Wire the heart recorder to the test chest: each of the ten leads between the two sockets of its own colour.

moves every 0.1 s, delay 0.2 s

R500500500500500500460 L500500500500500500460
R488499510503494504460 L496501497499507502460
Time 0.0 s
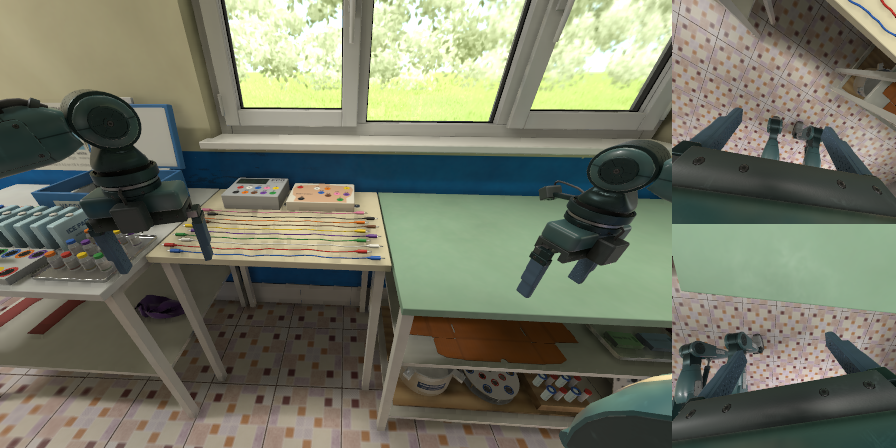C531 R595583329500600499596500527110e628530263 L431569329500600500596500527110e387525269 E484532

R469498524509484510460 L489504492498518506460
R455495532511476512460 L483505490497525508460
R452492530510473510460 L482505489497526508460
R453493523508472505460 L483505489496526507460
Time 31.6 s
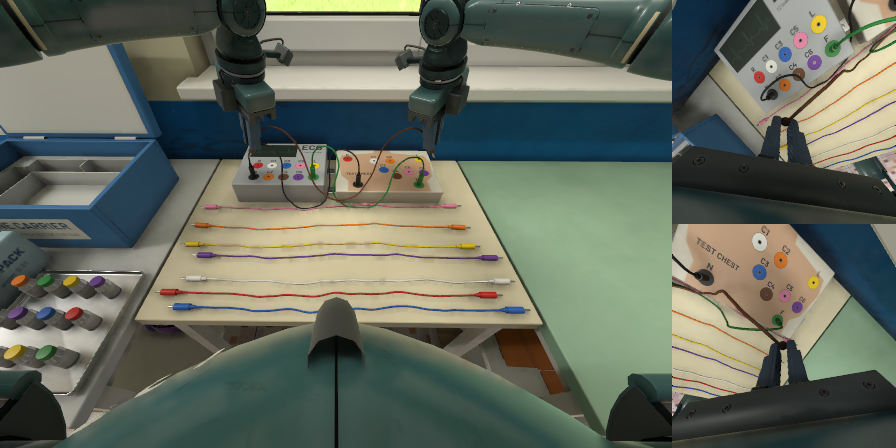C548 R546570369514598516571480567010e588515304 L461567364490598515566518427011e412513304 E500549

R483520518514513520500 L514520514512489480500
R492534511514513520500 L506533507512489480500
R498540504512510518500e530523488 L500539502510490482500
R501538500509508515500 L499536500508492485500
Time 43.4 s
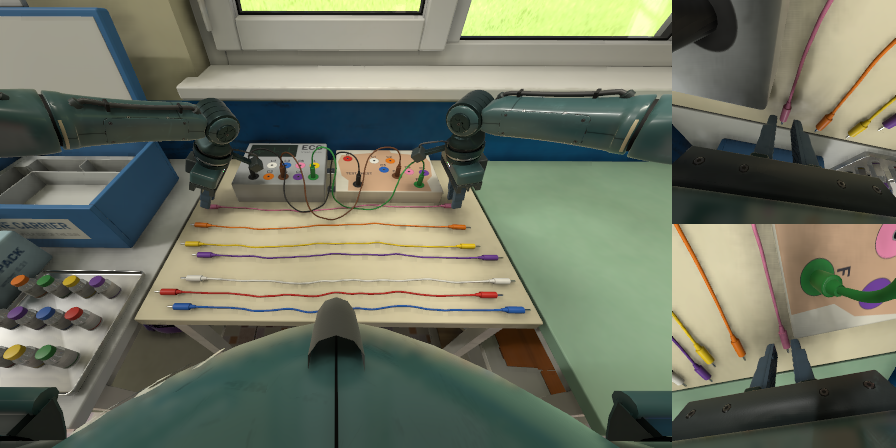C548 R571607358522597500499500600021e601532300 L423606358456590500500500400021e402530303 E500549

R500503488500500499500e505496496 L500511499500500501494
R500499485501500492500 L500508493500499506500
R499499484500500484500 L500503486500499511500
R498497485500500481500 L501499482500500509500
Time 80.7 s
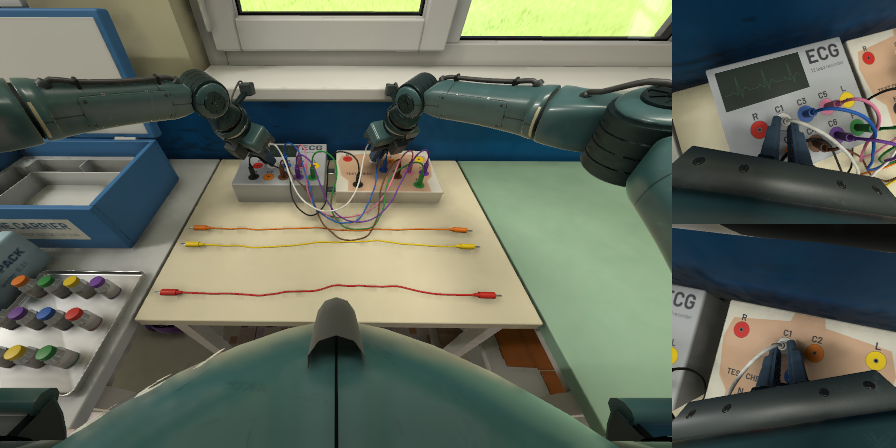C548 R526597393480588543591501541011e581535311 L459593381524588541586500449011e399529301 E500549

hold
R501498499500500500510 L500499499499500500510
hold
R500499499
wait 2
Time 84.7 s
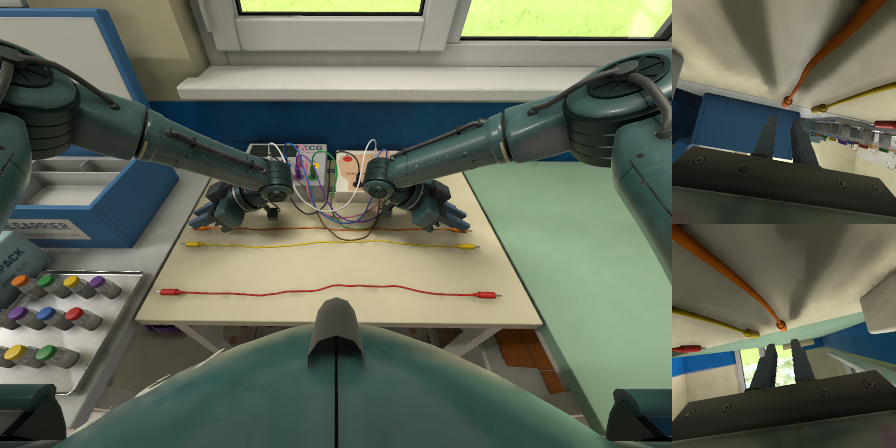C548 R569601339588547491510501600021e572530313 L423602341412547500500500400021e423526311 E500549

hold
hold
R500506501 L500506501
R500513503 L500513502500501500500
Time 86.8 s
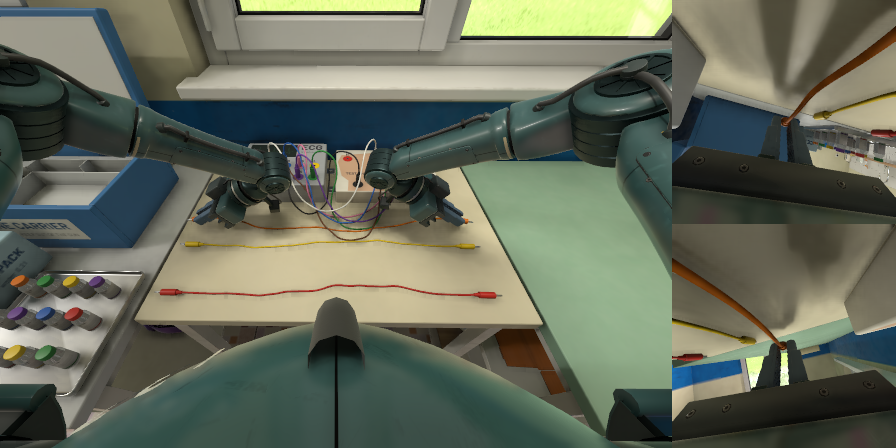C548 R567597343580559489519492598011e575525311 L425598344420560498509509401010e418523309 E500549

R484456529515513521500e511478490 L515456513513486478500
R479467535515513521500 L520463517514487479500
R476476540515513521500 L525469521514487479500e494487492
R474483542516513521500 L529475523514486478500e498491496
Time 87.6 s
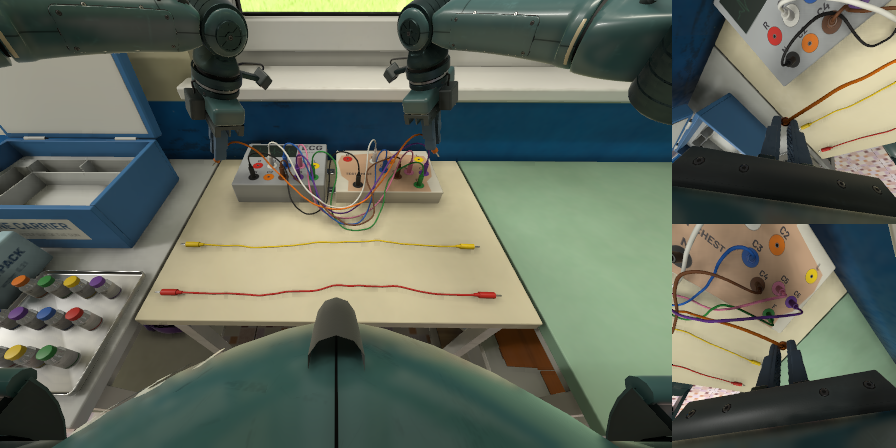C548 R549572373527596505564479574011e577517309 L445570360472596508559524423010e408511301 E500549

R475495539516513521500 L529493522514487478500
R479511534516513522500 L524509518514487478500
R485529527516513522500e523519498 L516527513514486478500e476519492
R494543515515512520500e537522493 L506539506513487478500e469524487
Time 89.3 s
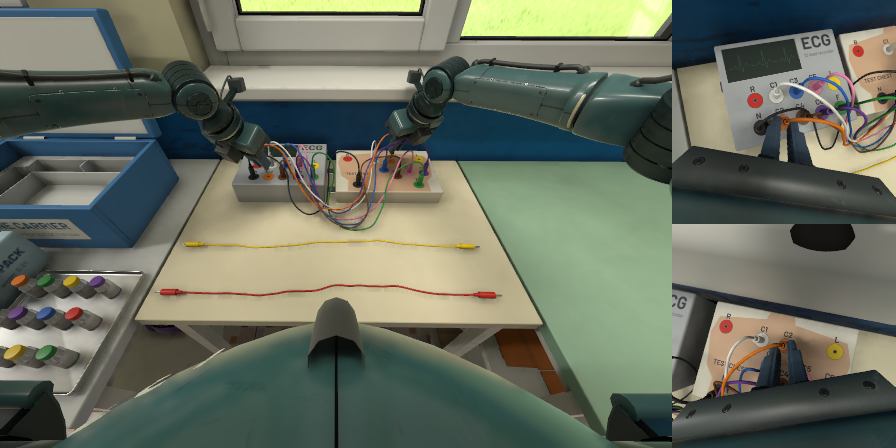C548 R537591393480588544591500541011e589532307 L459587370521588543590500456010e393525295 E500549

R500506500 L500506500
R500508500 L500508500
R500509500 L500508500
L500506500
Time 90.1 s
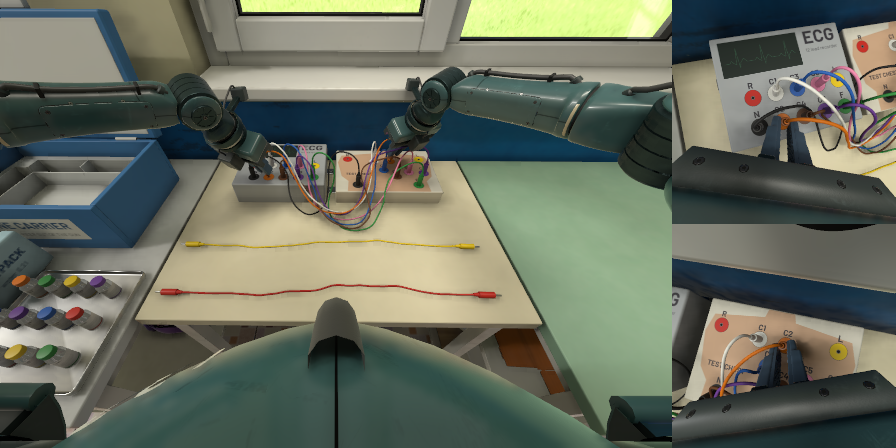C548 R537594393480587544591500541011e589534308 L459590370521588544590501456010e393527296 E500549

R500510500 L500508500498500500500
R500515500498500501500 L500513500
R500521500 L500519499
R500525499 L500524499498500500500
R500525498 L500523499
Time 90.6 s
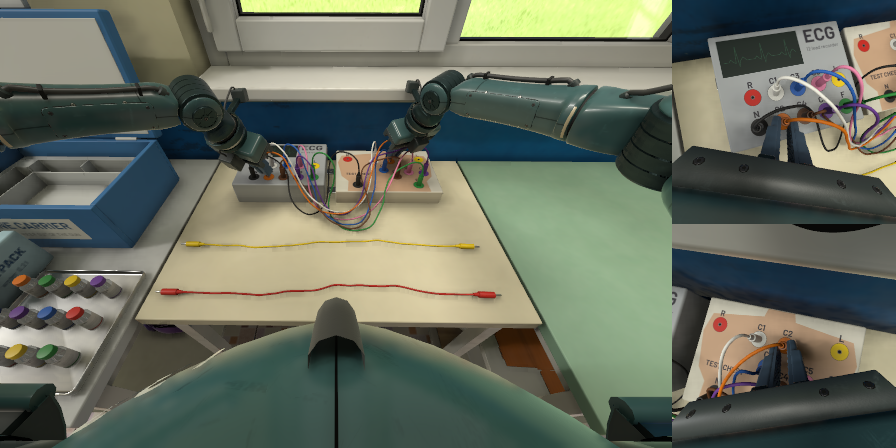C548 R537595394479587544591501541011e589535308 L459591371521587544590500456010e393528297 E500549

R501521497
R500511498 L500511498
R500504498 L500505499
R500501499 L500501499
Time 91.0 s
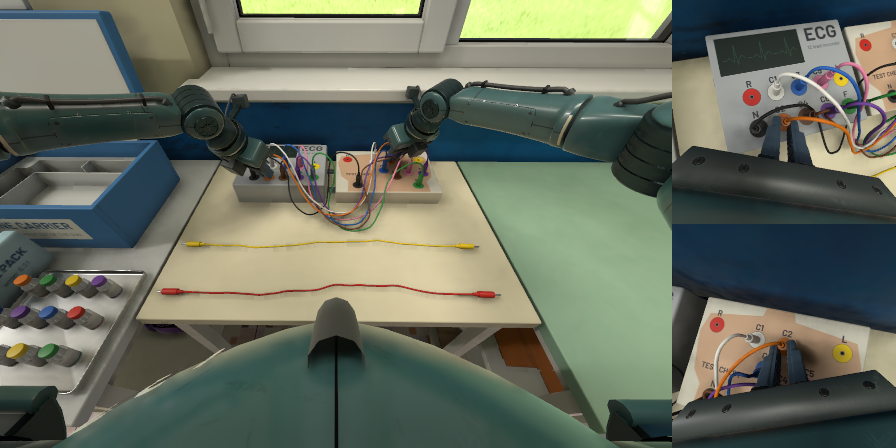C548 R537597394479586546591501541011e590536308 L459593371522587545590500457010e393529297 E500549

R500498499 L500499499
L500498499
hold
hold
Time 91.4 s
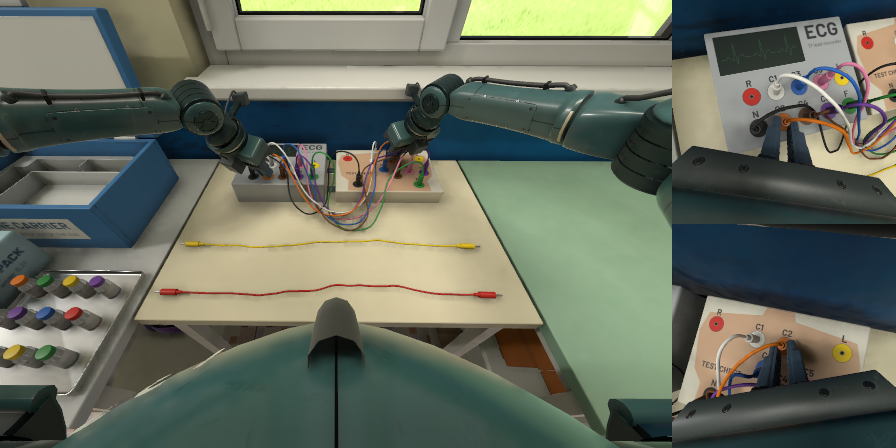C548 R537597393480588543591501541011e589536308 L459592370521588542590500456010e393528296 E500549

R500498499499500500510 L500498499500500500510
hold
hold
R500500500500500500500
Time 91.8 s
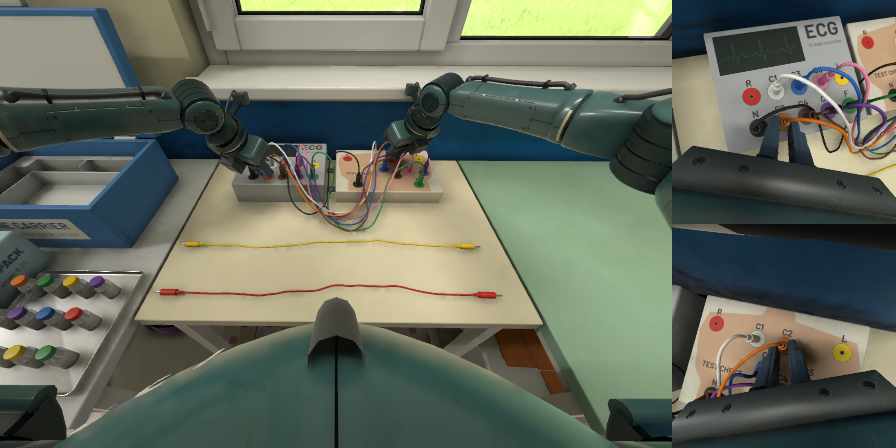C548 R537596393480588542591501541021e589536308 L459592370521588542590500457020e393528296 E500549

hold
hold
R504486493e508488495 L497486493e495490494
R507470485499499499500e514480492 L493471486499501501500
R510458480496495493500e509473492 L491462482496504507500
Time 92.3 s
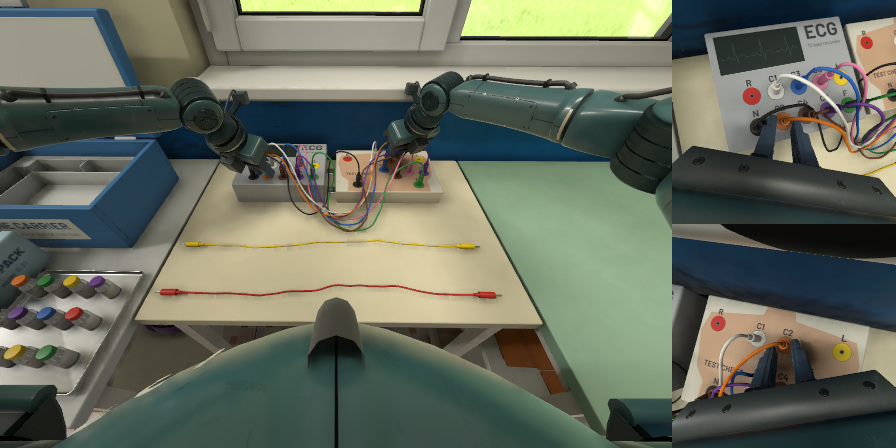C548 R537595392480588542591501541021e590534307 L458590368521588542590499456020e392527295 E500549

R511457478491491486500e497470496 L490463481491508514500
R512457477488489481500 L489465481488512518500
R513460473486487479500 L485469479487513520500
R516469467486486479500 L481477476487514522500
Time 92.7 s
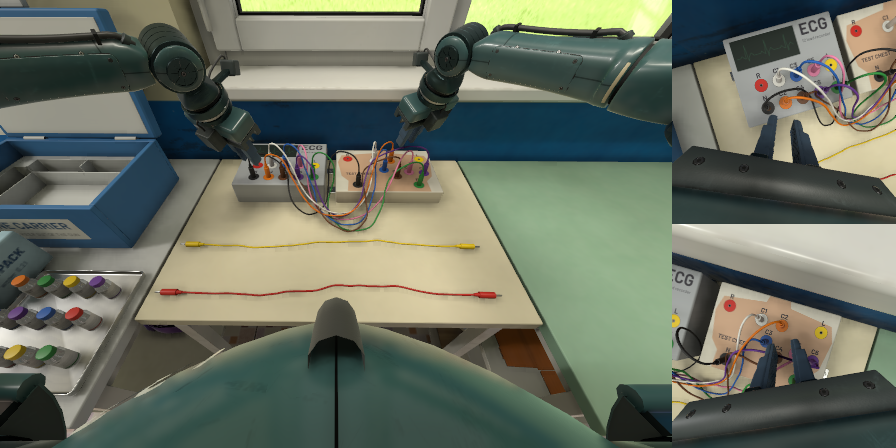C548 R542577383491595531585491551021e591522305 L454574361509595531584509447020e393517293 E500549

R519481462486486479500 L477487475487514522500
R521494459485486478500 L474499475486514522500
R521504458485486477500e499488496 L473508476486513522500e508492502
R520512459486487478500e500491497 L475515478487513522500e509494504
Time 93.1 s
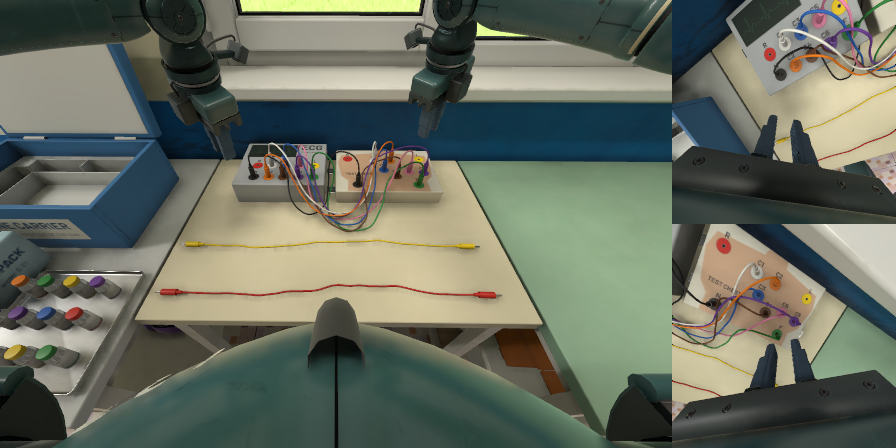C548 R550567368517598512568479570021e589514303 L444568351483598513566521428020e397511294 E500549

R520516460486487478500e500495498 L477519479487513522500
R519520462486487478500e497499501 L479523481487513522500
R517525464485486478500 L481527482486514522500
R515529468485486479500 L484528484487513521500
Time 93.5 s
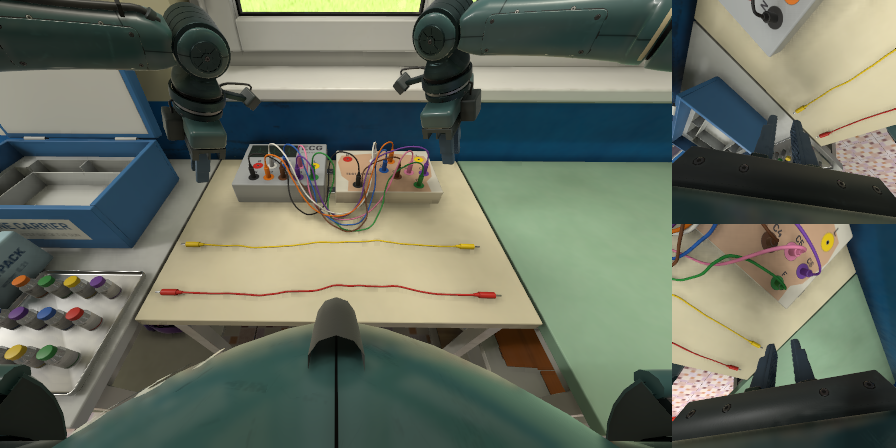C548 R558574351547589500545477586021e589511302 L434576342454589501543523413020e401510296 E500549

R514533470486487479500 L486530486487513521500
R513535472486487478500 L488531487487513522500
R512536473486487479500 L489531487487513522500
R511534475487487480500e478520513 L489530487488513520500e526518517
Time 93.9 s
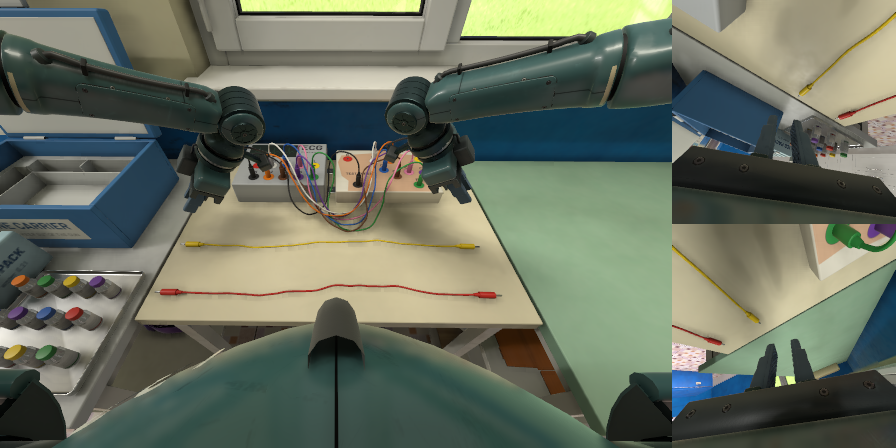C548 R565587337572569495520486597021e584517306 L428588335428569497518515403020e409516303 E500549

R510531477488488482500e478520512 L490529488488512518500e525519515
R507522484492493488500 L492521491492508513500
R504514491497497495500 L495514494496504506500
R502507495 L498507496
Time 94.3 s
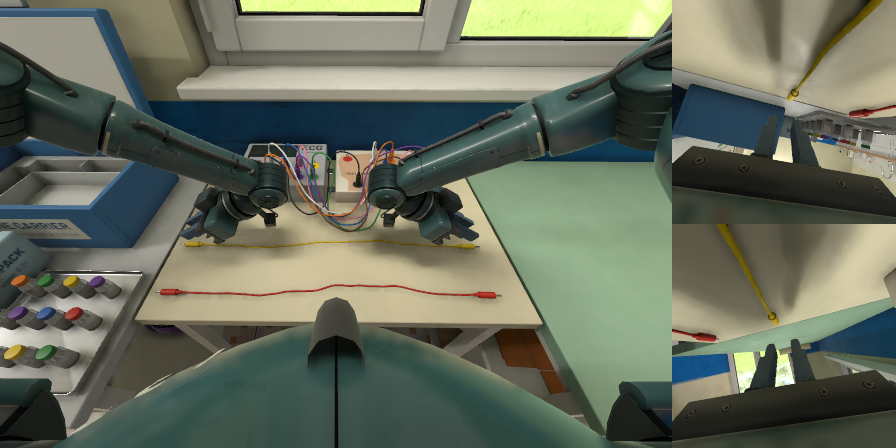C548 R569600328588548499502500600021e576525311 L424600330412548501499501400020e419523309 E500549

R501504497500500500500 L499503498500500500500
L500501500
hold
hold
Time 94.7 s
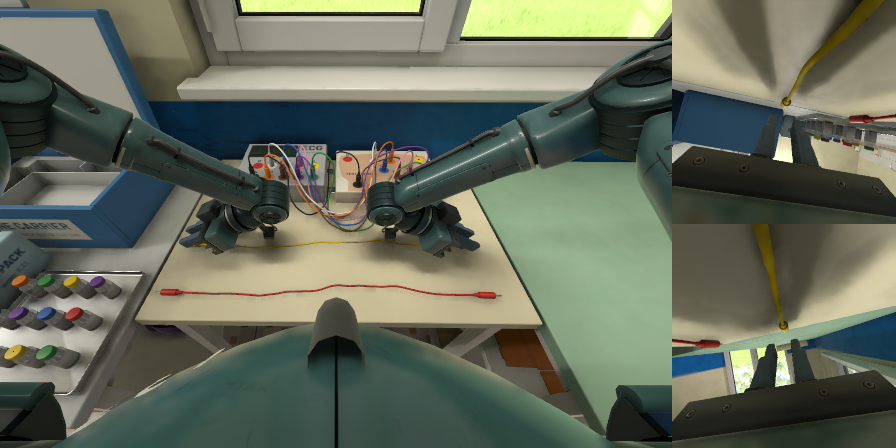C548 R569602327588547499501500600021e576527311 L423602329412547502498500400020e419525310 E500549

hold
R499506503500502500500 L501506502
R499512505500504500500 L501512504
R499516503 L500516503500499500500
R499514501 L500514501
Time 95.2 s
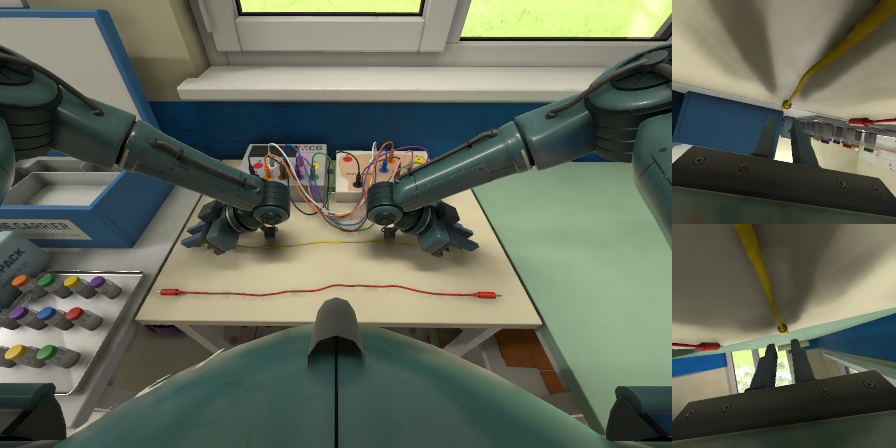C548 R569604328588547497504500600021e575529312 L424605330412547502498500400020e420527310 E500549

R500508500 L500509500
R500503500
hold
R500501500500500500480 L500501500500500500480
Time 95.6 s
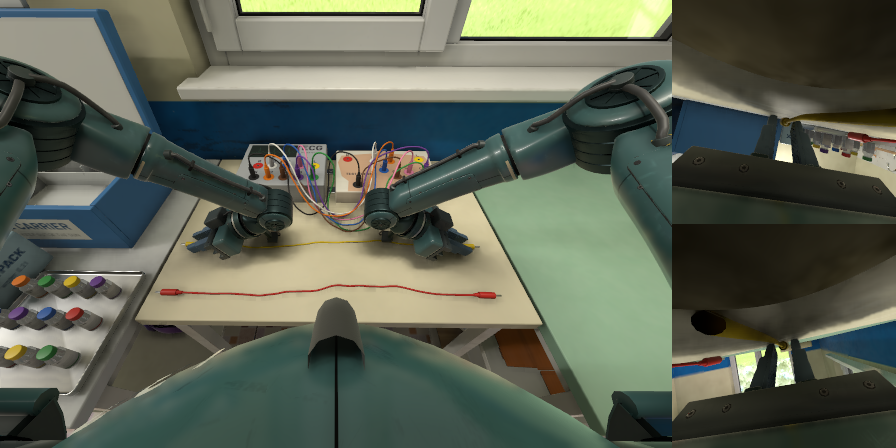C548 R569608328588547496505500600021e573532313 L424608330412547501499500400020e421530311 E500549

hold
hold
hold
hold
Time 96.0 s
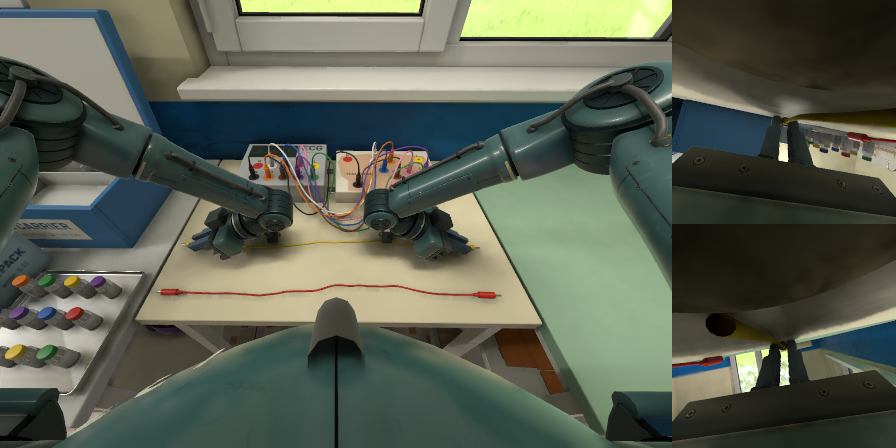C548 R569608328588546496505500600011e573532313 L424608330411546501499500400010e421530311 E500549

hold
R499490508503503505500 L507489507504496496500
R497478516507506510500 L515476514509492492500
R496467522510509514500 L521464519514487488500
R495463525512511516500e521471488 L524461521516484486500e497475493
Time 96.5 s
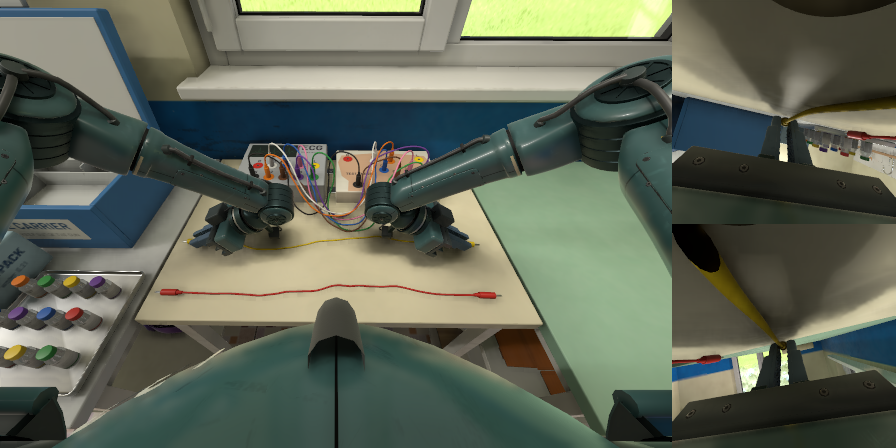C548 R568603331585553494509496599011e577528311 L427604333414551499505506400010e420527310 E500549

R494462528514512518500 L527461524517483485500
R494465530514513519500 L529465525517483485500
R493470534514513519500 L531470527517483485500
R493476537514512518500 L533476528517483486500
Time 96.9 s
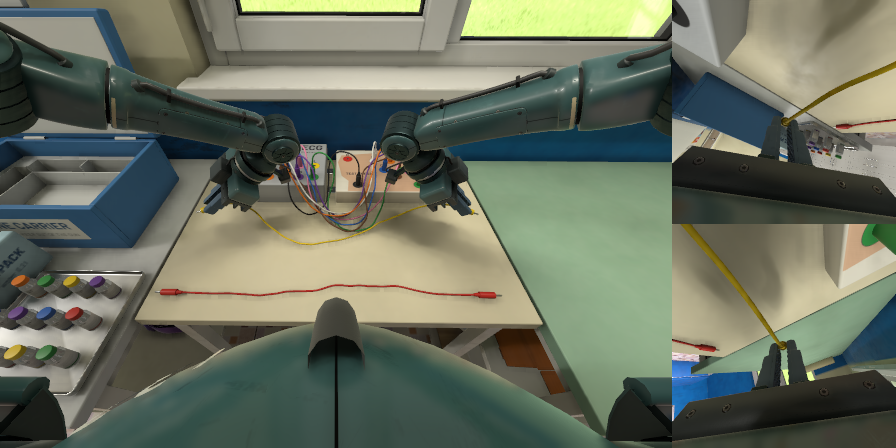C548 R566588343567574493530482594011e585518306 L438587343428570494533526409010e420518308 E500549

R493481539514512518500 L534480529518483486500
R493483540514513519500e503498498 L535482529518483485500
R493485540514513519500e502499499 L535482529518483485500e515494501
R492485539514512518500e501501500 L535482529518483485500e516494501
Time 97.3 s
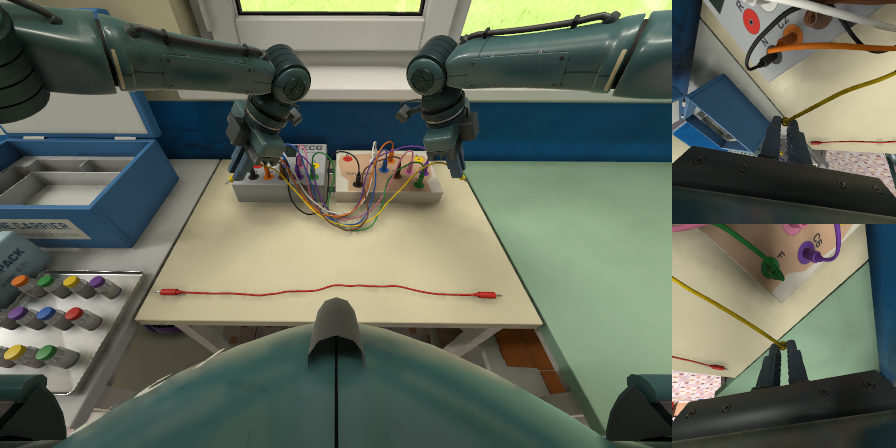C548 R563579359543590499553476581011e588516304 L452578355446584498561537429010e425516309 E500549

R493486539514512518500e502503500 L534483528518484485500e514495501
R493486539515513519500 L534483527517484485500
R494487538515513519500 L534483527517483485500
R494489537514513519500 L534485526518483485500
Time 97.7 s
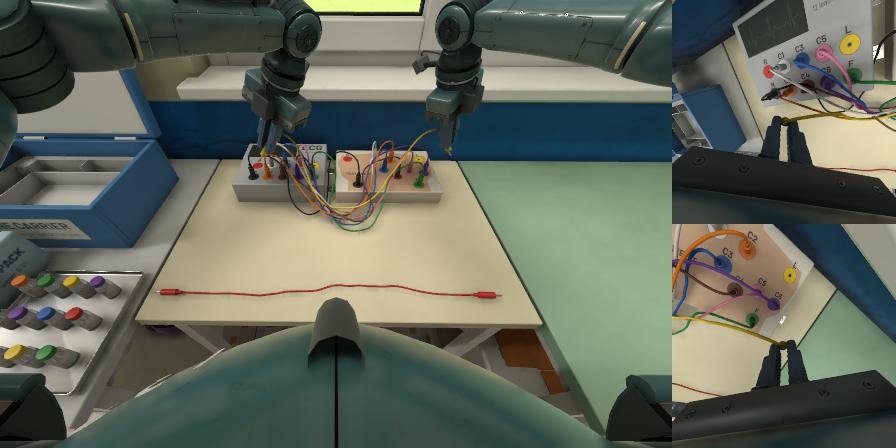C548 R559573376518597513573478564011e588517305 L467571367465593509583535457010e432514310 E500549

R494496537514513519500 L534488526518483485500
R494506534514512518500 L533494525518483485500
R497521524514512518500e519517495 L526513519517483485500e499505500
R500534513514512517500e528520489 L517532512517483485500e487509502
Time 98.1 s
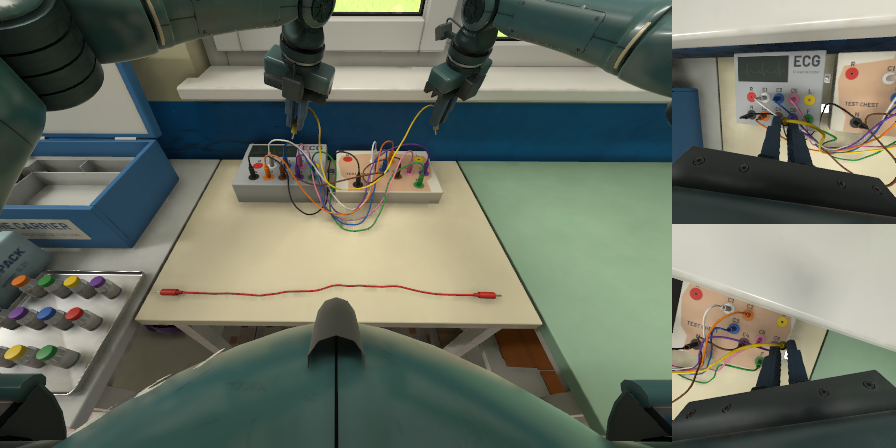C548 R557571392496595531588489545011e589522306 L482566378481594527597522489010e438514310 E500549

R501541505509508512500e523521491 L506542505516485486500e478513502
R500540502504503506500 L501542501513487488500e480514502
R499528501 L499531499507492493500
R500515500 L500518500
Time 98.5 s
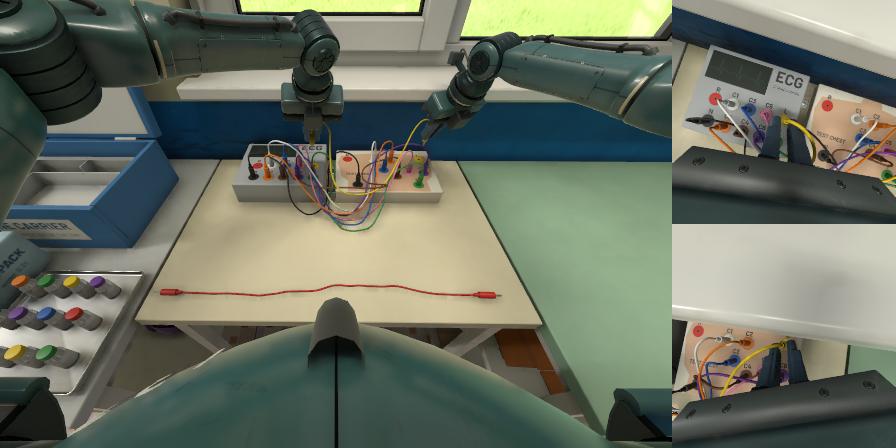C548 R557586395484588545594500533011e597530303 L486581381492589545599502514010e431519311 E500549

R500506499 L500508500
L500503500
R500501500
hold
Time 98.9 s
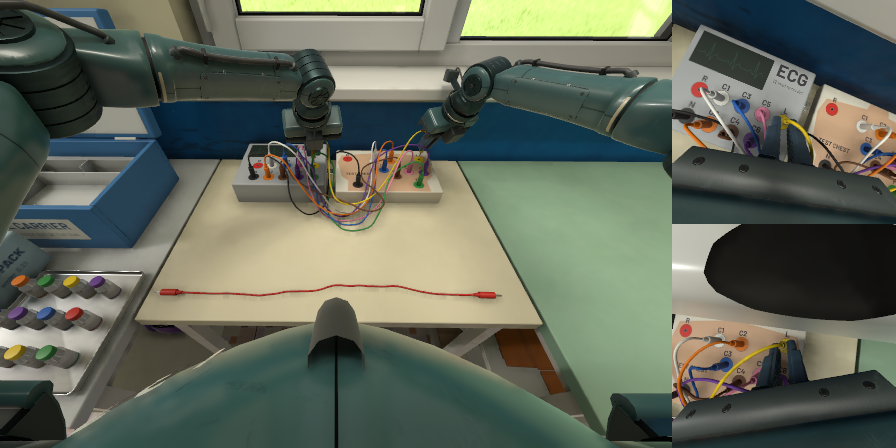C548 R557591395484588545594500533011e597532303 L486586381492588547599500516010e431521312 E500549

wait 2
R500502500 L500503500
R500504500 L501506499
R500506500 L501507499
R500506499 L500506500
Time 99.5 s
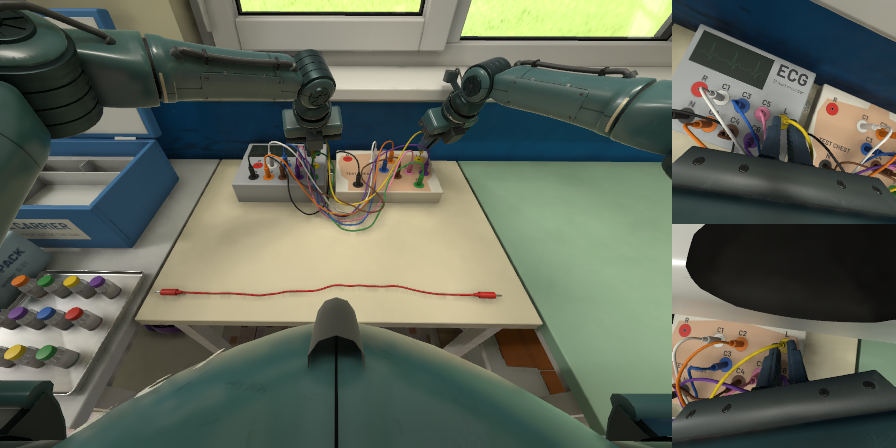C548 R557591395484588545594500534011e597533303 L486587381492588547599500516010e431522312 E500549

R500507499 L500507500
R501508500 L500508500
R500506500 L500507500
R500505500 L500505500500500500500
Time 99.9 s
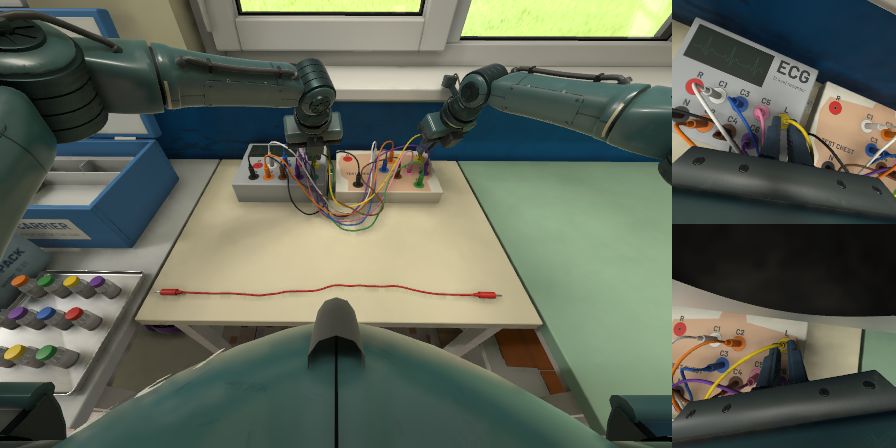C548 R557594395484588545594500534011e597534303 L486589381492588547599500516010e431523312 E500549

hold
hold
R501509500 L500508500
R501514500498501500500 L500513500498500499500
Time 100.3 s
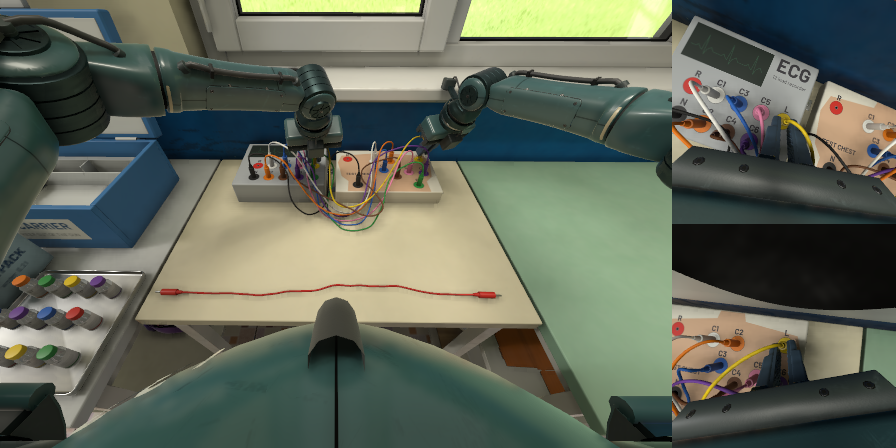C548 R557594395484588545594500534011e597534303 L486590381492587548599500516010e431523312 E500549

R501519500 L500519500
R501524499 L500525500
R501523499 L500524499
R501518499 L500517499
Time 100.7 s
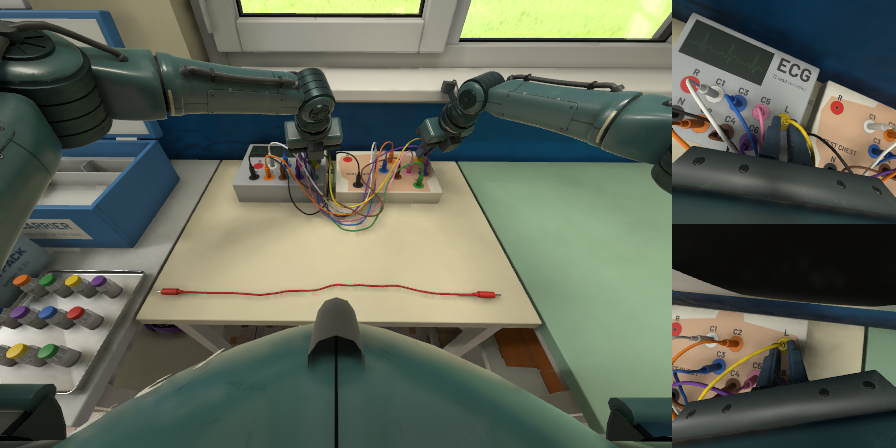C548 R557597396484587546595500533011e597536304 L486592382493587548599499516011e431525314 E500549

R501512499 L500510499e501501500
R501506499 L500504500e501496499
R501502500 L500500500e500499500
R500499500 L500497500e500499500
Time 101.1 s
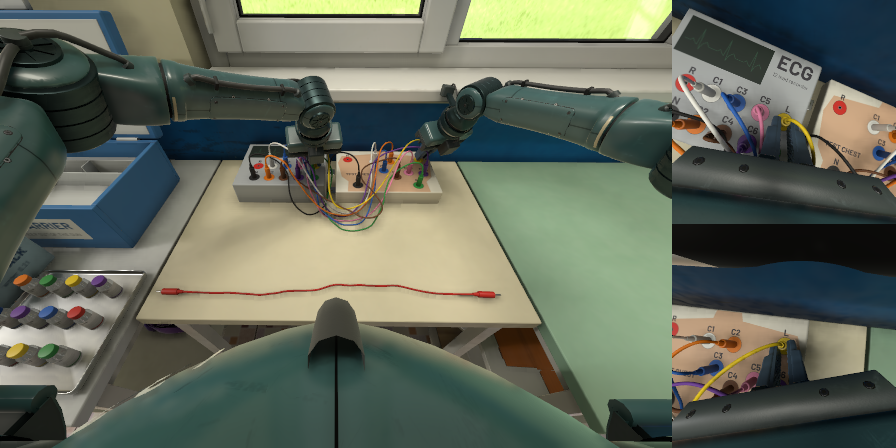C548 R557597396484587546594500533011e597536304 L486593382493587548599499516010e432524313 E500549

hold
hold
hold
hold
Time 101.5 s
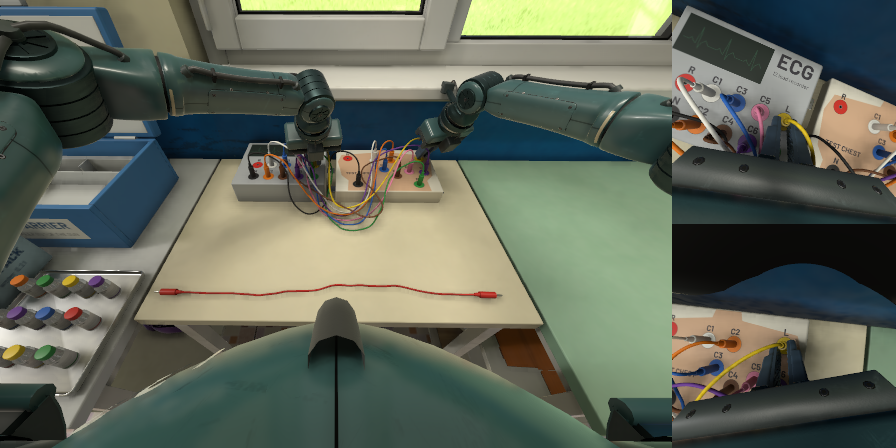C548 R557597395484588544594501533011e597536304 L486593381493589546599500516010e431524312 E500549

hold
R501498499
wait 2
R501498499500500500510 L500497500501500500510
hold
L500498499500500500500
hold
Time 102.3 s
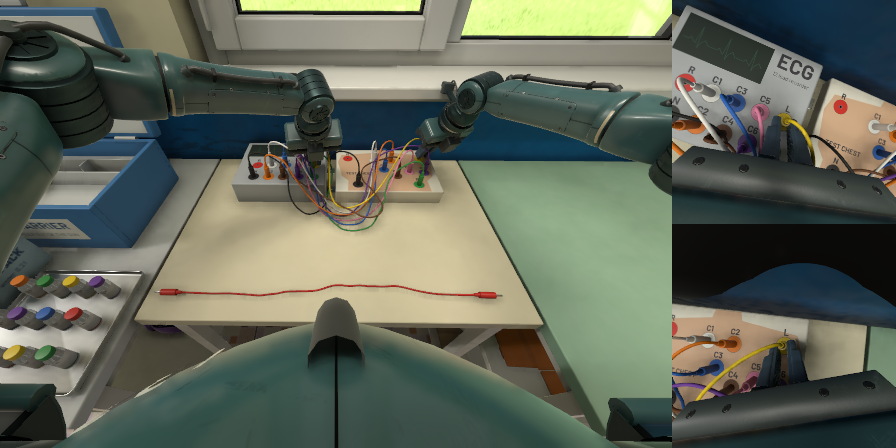C548 R557596395484588544594501533019e597535303 L486592381493588547599499516017e431524312 E500549

hold
hold
hold
hold
R499501500
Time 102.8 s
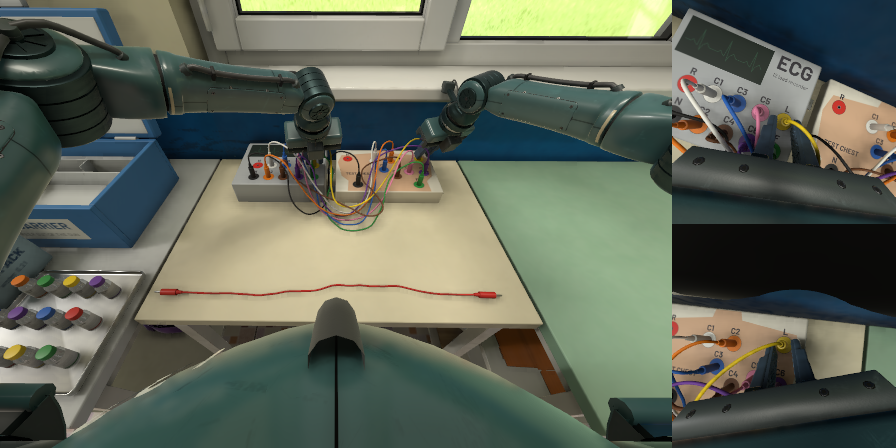C548 R557596395484588544594501533021e597535303 L486592381493588546599499516020e431524312 E500549

L500501499
R500501501
hold
hold
hold
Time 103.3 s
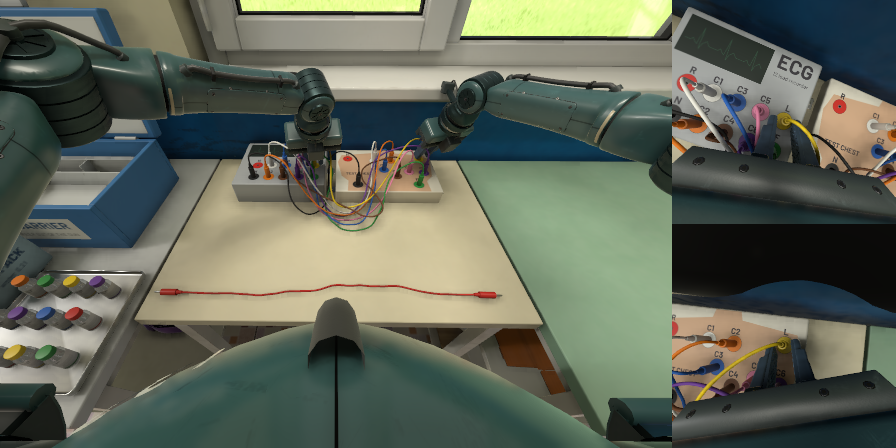C548 R557596395484588544594501533021e597536304 L486592381493588546599499516020e431524312 E500549

R502488493 L501486493
R504474486500499499500e513483491 L502471484499501501500
R508461481497497496500e511474490 L503458478495505505500
R509457478493493491500 L501456474490510509500
